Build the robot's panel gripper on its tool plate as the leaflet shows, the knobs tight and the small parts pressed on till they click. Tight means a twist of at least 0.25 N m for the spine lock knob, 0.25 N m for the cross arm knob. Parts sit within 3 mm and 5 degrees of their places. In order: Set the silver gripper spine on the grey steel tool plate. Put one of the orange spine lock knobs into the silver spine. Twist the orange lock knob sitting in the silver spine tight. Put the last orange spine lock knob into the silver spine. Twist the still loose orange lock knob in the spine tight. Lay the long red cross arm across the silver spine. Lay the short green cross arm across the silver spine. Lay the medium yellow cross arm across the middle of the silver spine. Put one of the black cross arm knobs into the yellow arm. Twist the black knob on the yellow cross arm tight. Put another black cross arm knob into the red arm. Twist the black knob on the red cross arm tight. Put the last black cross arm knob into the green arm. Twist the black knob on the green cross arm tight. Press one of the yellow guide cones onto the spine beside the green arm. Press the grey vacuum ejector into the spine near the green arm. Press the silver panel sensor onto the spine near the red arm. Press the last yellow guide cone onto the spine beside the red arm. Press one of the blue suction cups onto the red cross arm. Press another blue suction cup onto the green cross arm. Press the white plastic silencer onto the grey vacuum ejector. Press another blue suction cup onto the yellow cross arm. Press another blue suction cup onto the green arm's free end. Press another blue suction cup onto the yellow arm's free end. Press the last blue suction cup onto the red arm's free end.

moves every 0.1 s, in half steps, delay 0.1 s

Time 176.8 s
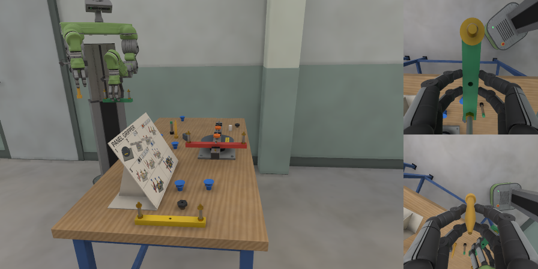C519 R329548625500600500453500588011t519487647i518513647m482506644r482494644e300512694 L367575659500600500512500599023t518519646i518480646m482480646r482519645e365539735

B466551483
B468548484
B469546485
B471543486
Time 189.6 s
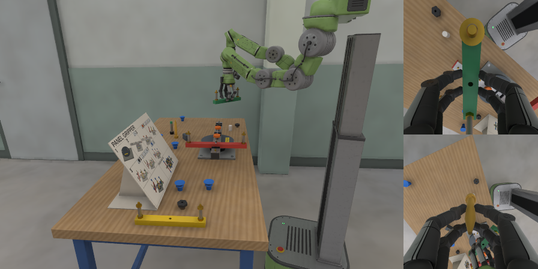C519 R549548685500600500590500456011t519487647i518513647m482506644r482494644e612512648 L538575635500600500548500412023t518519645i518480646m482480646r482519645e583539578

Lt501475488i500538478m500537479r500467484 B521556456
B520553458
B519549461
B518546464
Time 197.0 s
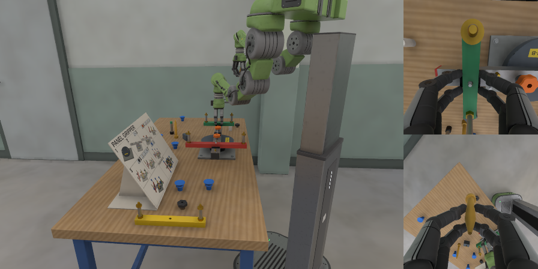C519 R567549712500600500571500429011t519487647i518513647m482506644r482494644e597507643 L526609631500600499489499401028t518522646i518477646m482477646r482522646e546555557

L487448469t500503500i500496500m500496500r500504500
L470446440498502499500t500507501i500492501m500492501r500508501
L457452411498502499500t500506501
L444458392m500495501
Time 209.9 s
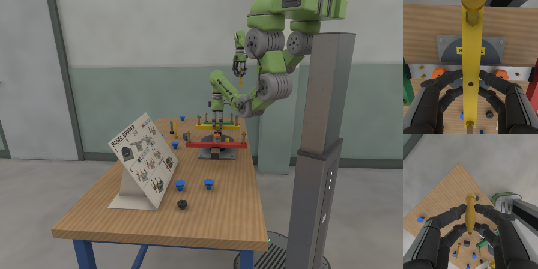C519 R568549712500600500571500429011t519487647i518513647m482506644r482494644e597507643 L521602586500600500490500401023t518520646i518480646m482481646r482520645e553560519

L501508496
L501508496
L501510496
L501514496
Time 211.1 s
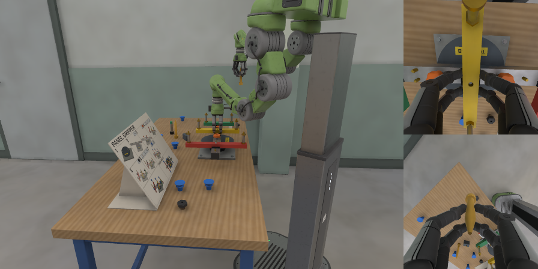C519 R568548711500600500571500429011t519487647i518513647m482506644r482494644e597507643 L521608586500600501490501401023t518520645i518481645m482481645r482520645e553564518

L500524494
L499496497500500500500
hold
hold
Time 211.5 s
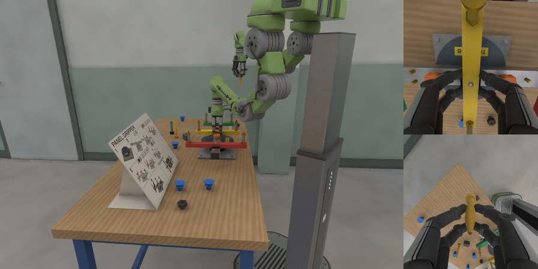C519 R567549712500600500571500429011t519487647i518513647m482506644r482494644e597507643 L521609587500600501490501401023t519520645i518480645m482481646r482520645e554564518

hold
R502498494
hold
L499498496498500499500
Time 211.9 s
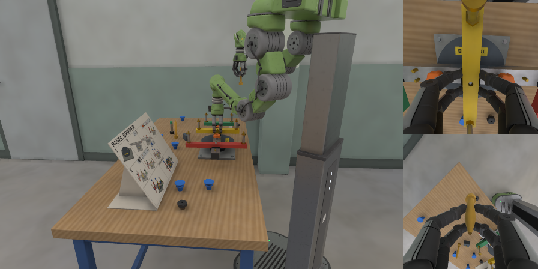C519 R568549712500600500571500429011t519487647i518513647m482506644r482494644e597507643 L521608586500600501490501401023t519520645i518480645m482480646r482520645e554564518

L502502494
L502506494
L502510494499502502500
L500510494
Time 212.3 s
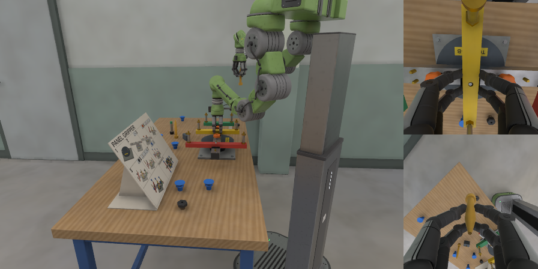C519 R567549712500600500571500429011t519487647i518513647m482506644r482494644e597507643 L521609586500600500490500401023t519520645i518480645m482480646r482520645e554564518

L500510494498500499500
L500508494
hold
hold
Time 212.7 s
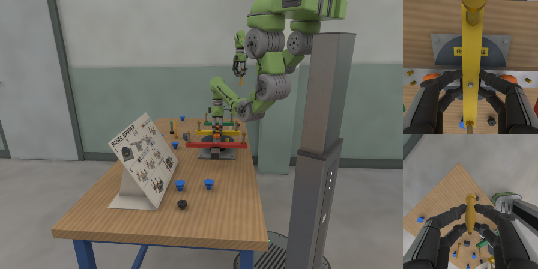C519 R568549712500600500571500429011t519487647i518513647m482506644r482494644e597507643 L521611586500600500489500401023t518520645i518480645m482480645r482520645e553565518

Lt500482493i500527488m500527488r500474489
L502500494t500495499i500508498m500509498r500492498
L502498494t500501500i500499500m500499500r500501500
L502496494t500501500i500499500m500499500r500501500
L502486494t500501500i500499500m500499500r500501500
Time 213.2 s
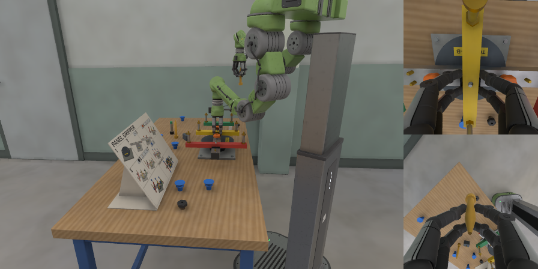C519 R567549712500600500571500429011t519487647i518513647m482506644r482494644e597507643 L521610586500600499489499401028t519521646i518477646m482478646r482522646e554564518

L499468496t500502500i500499500m500499500r500502500
L492444491500496500500t500506500i500496500m500495500r500505500
L480430483500488500500t500503500i500497500m500497500r500503500
L458430466500474500500t500507500i500493500m500493500r500507500
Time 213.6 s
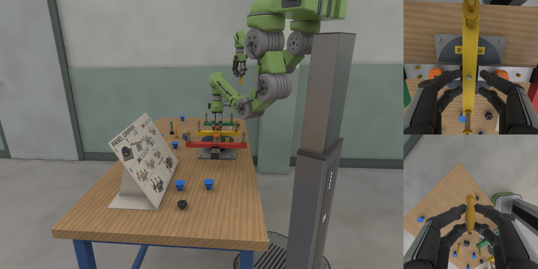C519 R568549712500600500571500429011t519487647i518513647m482506644r482494644e597507643 L520600585500600500493500400035t519526646i518475646m482474646r482525646e553560519

L433442452500460500500
L410462440498448499500
L394482437498440499500m500498500
L385506447498436499500
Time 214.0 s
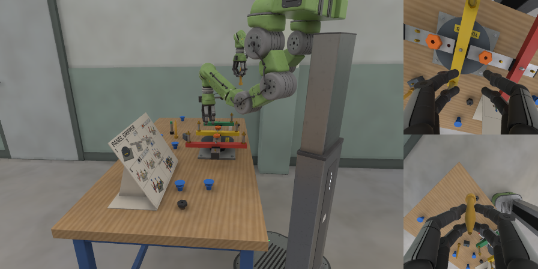C519 R568549712500600500571500429011t519487647i518513647m482506644r482494644e597507643 L506592576501600500521499402044t519530646i518470646m482470646r482530646e550555518

L383528459499438502500
L382546474499440502500
L383556484499442502500r500501501
L385562491499444502500
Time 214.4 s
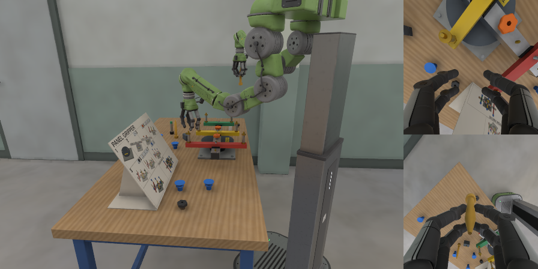C519 R567549712500600500571500429011t519487647i518513647m482506644r482494644e597507643 L482599569502600499561498420045t519531646i518470646m482470646r482530646e539559521

L389566494499446502500
L403568495501452504500
L421564496503462505500
L451554497503476505500
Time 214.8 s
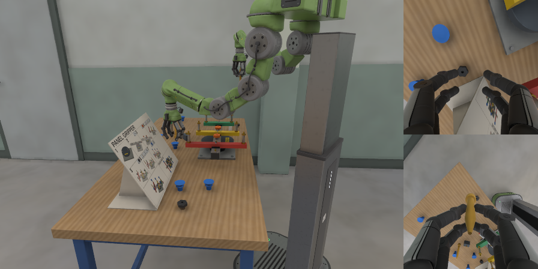C519 R567549712500600500571500429011t519487647i518513647m482506644r482494644e597507643 L460613568502600499585497447045t519531646i518470646m482470646r482531647e524563527

L476538497501488503500
L494520498501496503500
hold
hold
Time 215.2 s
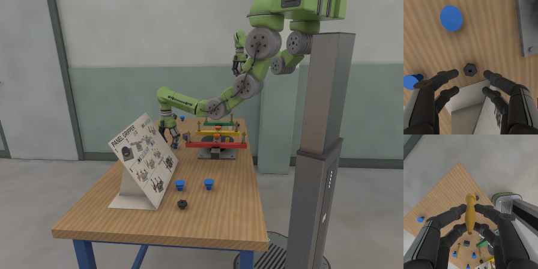C519 R567549712500600500571500429011t519487647i518513647m482506644r482494644e597507643 L455619568502600499589498454045t519531646i518470646m482470646r482531647e520563528

hold
hold
hold
L503514499501494503500
L502532501501490503500
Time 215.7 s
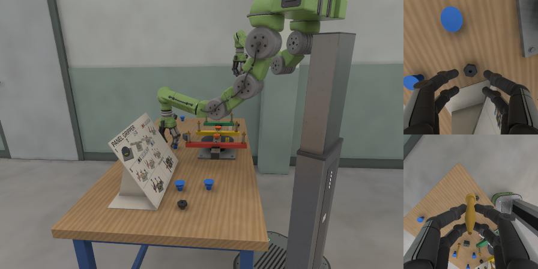C519 R567549712500600500571500429011t519487647i518513647m482506644r482494644e597507643 L455619568501600499589499454045t519531646i518470646m482470646r482531647e520563528

L504554501501486503500
L502564501502486501500
L503558499502490501500
L501538498
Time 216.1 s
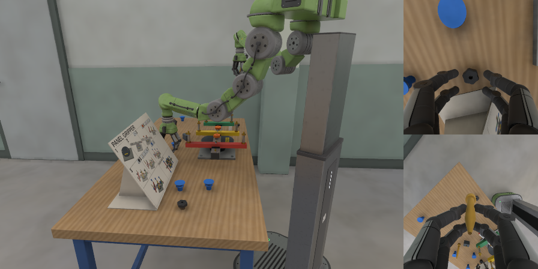C519 R568549712500600500571500429011t519487647i518513647m482506644r482494644e597507643 L456629569500600500592500462045t519531646i518470646m482470646r482531647e521565527

L501518498
hold
hold
hold
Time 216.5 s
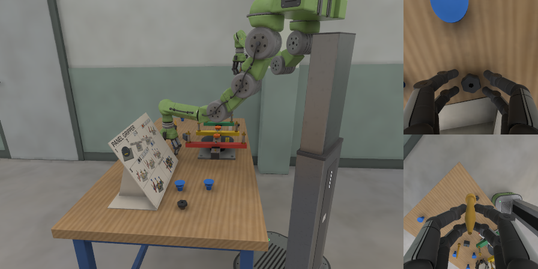C519 R567549712500600500571500429011t519487647i518513647m482506644r482494644e597507643 L455635569500600500593500464045t519531646i518470646m482470646r482531647e521566527

L501498496498516499500t500498501i500502501m500502501r500497500
L501500496498528499500t500497500i500505500m500505500r500494499
L501500498500524500500t500488497i500518495m500518495r500481494
Lt500497500i500503500m500504500r500496500
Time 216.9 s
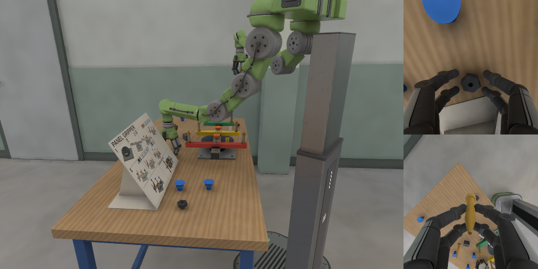C519 R567549712500600500571500429011t519487647i518513647m482506644r482494644e597507643 L455635569500600500588500453040t519528646i518472646m482472647r482528646e521566528

L501498496t500494501i500505501m500505501r500495501
Lt500492502i500505503m500505503r500495503
Lt500490501i500508501m500503501r500495501
Lt500495500i500505500m500505500r500495500
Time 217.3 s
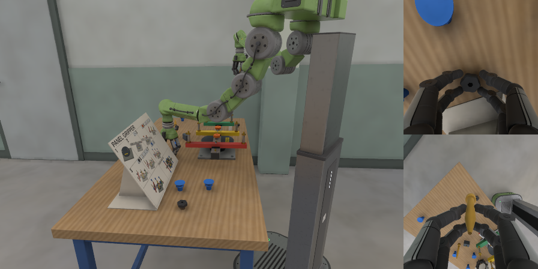C519 R567549712500600500571500429011t519487647i518513647m482506644r482494644e597507643 L456635568500600500587500451021t519519647i518481647m482481647r482519647e521566527

Lt500496498i500507497m500508497r500493497
Lt500489494i500517492m500519492r500483492
Lt500487494i500519492m500520492r500481492
hold
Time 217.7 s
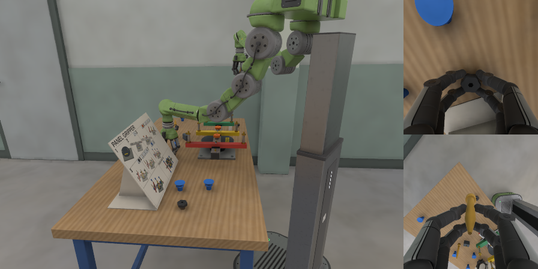C519 R567549712500600500571500429011t519487647i518513647m482506644r482494644e597507643 L455635568500600500587500451014t519515646i518485646m482485646r482515645e521566527

Lt499487494i500519492m500520491r500481492
Lt499486494i500520491r500480491
hold
Li500519492r500481492
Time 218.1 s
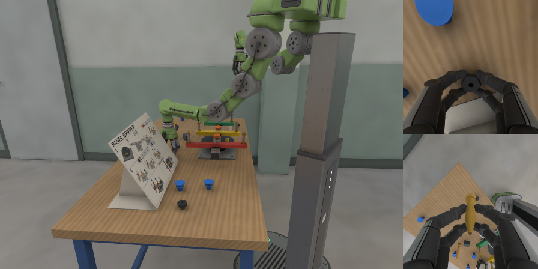C519 R567549712500600500571500429011t519487647i518513647m482506644r482494644e597507643 L456635568500600500587500451012t519514645i518486645m482486646r482514645e521566527

hold
Lt499488495i500517493m500519492r500482493
hold
L503498499
hold
Li500516493m500517492r500482492
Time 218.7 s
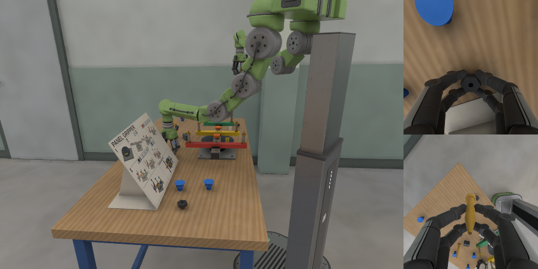C519 R567549712500600500571500429011t519487647i518513647m482506644r482494644e597507643 L456635569500600500587500451012t519515646i518486646m482486646r482515646e521566527

Lt499489495
Lr501483492
L501490498i501516493m501516493
L501476498m501516493
L505452497
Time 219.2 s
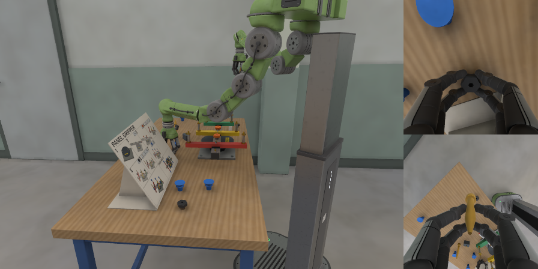C519 R567549712500600500571500429011t519487647i518513647m482506644r482494644e597507643 L456634569500600500587500451013t519515645i518485646m482486646r482515646e521566527

L513424498500502500500t499488495i501517493m501518492r501483493
L535404503500504500500t499486494i501517492m501520490r501482492
L561394505498506499500t499484493i501519491m501523489r501480491
L588400507499508497500t499482492i501521490m501526487r501478489
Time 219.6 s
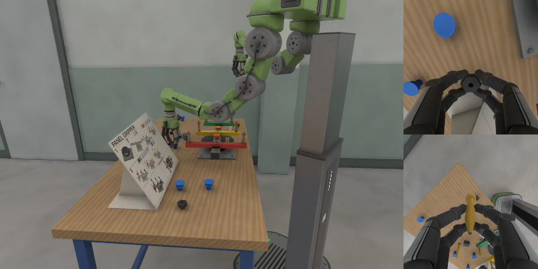C519 R567549712500600500571500429011t519487647i518513647m482506644r482494644e597507643 L460618569499600500586501449010t519514645i518488645m482486645r482512645e524566527

L603410511499508497500i501521490m501526487r501477489
L611420514499508497500i501520490m501526487r501479489
L615424515499508497500t497485493i501518492m501522489r501484493
L617434522499506497500t497486493i501516492m501520490r501485493
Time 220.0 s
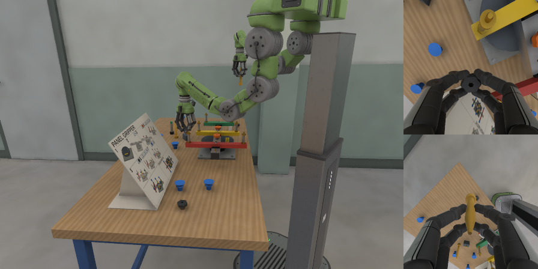C519 R568549712500600500571500429011t519487647i518513647m482506644r482494644e597507643 L481600572499600500583501445007t521513645i518490644m482488645r482509644e535565524

L620446533499506497500t497487494i501514493m501519491r501486494
L622462540t497488494i501514493m501517492r501487494
L616476545t497489495i501514494m501516493r501487495
L602496542499502496500i502515494m502516493r502486494
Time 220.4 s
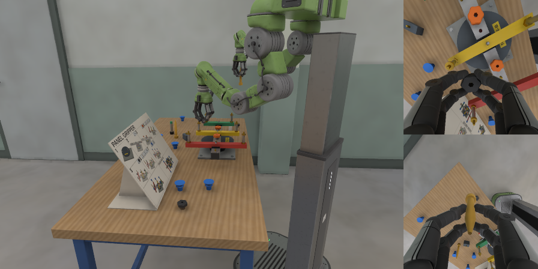C519 R568549712500600500571500429011t519487647i518513647m482506644r482494644e597507643 L505590579498600500581501442009t521513645i518488645m482488645r482511644e547556521

L584518535i502515494m502516493r502485494
L558536522i502515494m502515493r502485494
L532548512501502498500i502515493m502515493r502485493
L514546502i502515493m502514493r502485493
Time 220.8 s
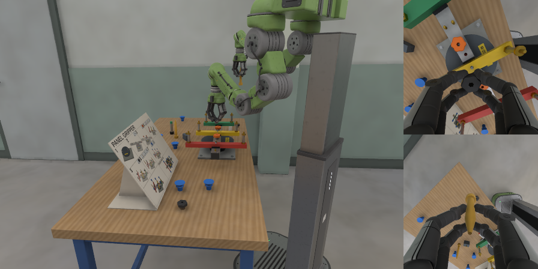C519 R568549712500600500571500429011t519487647i518513647m482506644r482494644e597507643 L520594586500600499581500441009t521513645i518487645m482489645r482512645e552558521

L505534497t497490495i502515493m502514493r502485493
L501518496i502516493m502514493r502485493
Lt496489495i502517493m502515493r502484493
Li502518493m502516493r502483493
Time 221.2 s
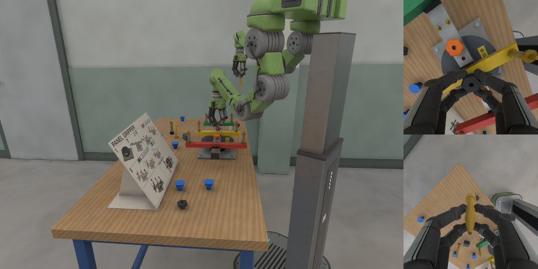C519 R567549712500600500571500429011t519487647i518513647m482506644r482494644e597507643 L521601586500600500580500441010t521512645i518486645m482489645r482513645e552564520

Lt496488494i503518492m503516492r503482492
Li503519492m503516492r503482492
L501502498i503518492m503516492r503482492
L501506498i503518492m503515492r503482492
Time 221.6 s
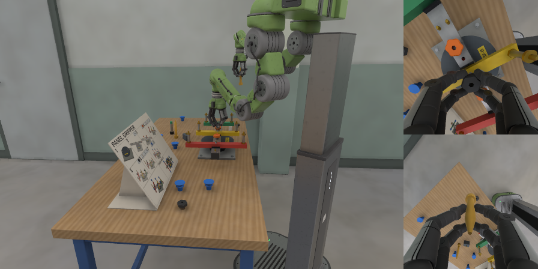C519 R568549712500600500571500429011t519487647i518513647m482506644r482494644e597507643 L521601586500600500580500441010t521512645i518486645m482489645r482513645e552564520

L501508498i503518493m503515493r503482493
L500510500502500501500i503518493m503515493r503483493
L501510498i503518493m503515493r503482493
L501510498i503518493m503515493r503482493
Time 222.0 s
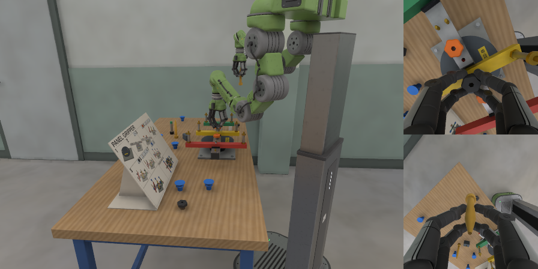C519 R568549712500600500571500429011t519487647i518513647m482506644r482494644e597507643 L521603587500600500580500441010t521512645i518486645m482489645r482513645e552565520

L501510496t496489495i503518493m503515493r503483493e500500500
L501510496i504518493m504515493r504483493e500500500
L501506496i504518493m504515493r504483493e499500502
Li504518492m504515493r504483493e499502504
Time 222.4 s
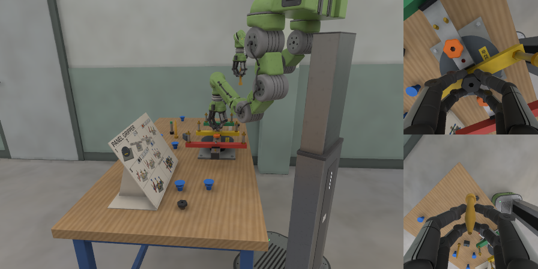C519 R567549712500600500571500429011t519487647i518513647m482506644r482494644e597507643 L521604587500600500580500441010t521512645i518486645m482489645r482513645e553566520

Lt496490495i504517492m504514493r504484493
Li504517493m504514493r504484494
L501504496500510500500t496491496i504516494m504513494r504485495
L501502496500550500500t497492496i504514495m504511495r504487495
L501500496500592500500t497493497i504513496m504510496r504488496
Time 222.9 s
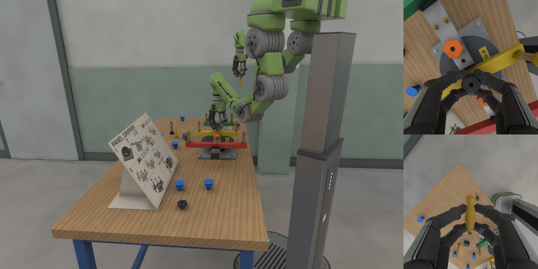C519 R568549712500600500571500429011t519487647i518513647m482506644r482494644e597507643 L521604587500600500579500439010t521512645i518486645m482489645r482513645e553566520

L501500496500614500500i504512496m504509496r504489496
L501500496500618500500t497494497i504512495m504509496r504490496
L501500496500618500500i504511496m504508497r504490497
L501500496500618500500t497495498i504511496m504508497r504491497
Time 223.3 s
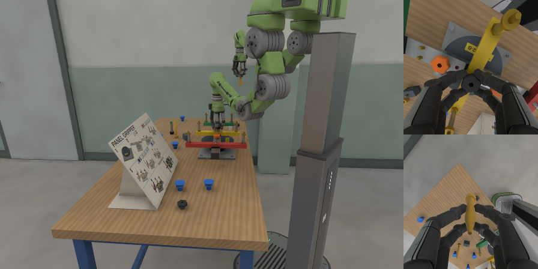C519 R568549712500600500571500429011t519487647i518513647m482506644r482494644e597507643 L521604587500600500509500400011t521512645i518486645m482488645r482514645e553562519

L500500494500616500500i504510497m504508497r504491497
L500502494500618500500i504510497m504508497r504491497
L499502496502618501500i504510496m504508496r504491497
L499502496502616501500t497496498i504510497m504507497r504492498
